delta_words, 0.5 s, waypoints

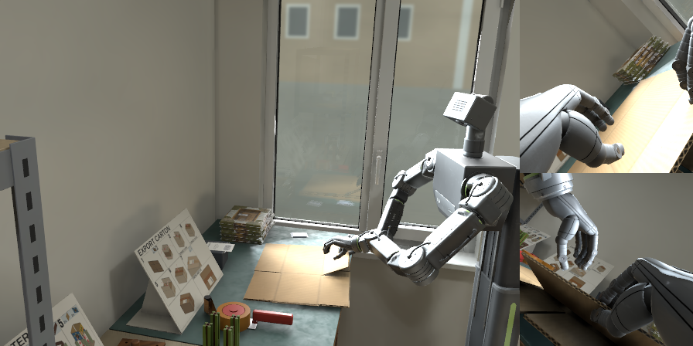R 355 849 1892, -72 58 -37, -59 -80 -11, 0, tips 15 28 103, 17 39 104, 3 38 103, -11 39 103, -23 40 92. L 296 817 1809, -45 85 26, 70 52 -49, 25, tips 13 -20 104, 18 -57 105, 3 -58 106, -10 -58 102, -23 -60 92. Base. Camera 1714, 1 26 96, 100 -2 0

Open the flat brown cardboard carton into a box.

R right 21 down 3 near 4 tipleft 1t502528487i498484491m502496498r500500500l500500500 L right 104 up 9 near 47 tipaway 7 ccw 10 tipleft 14 close 1t500500500i500500500m500500500r500499500l500499500
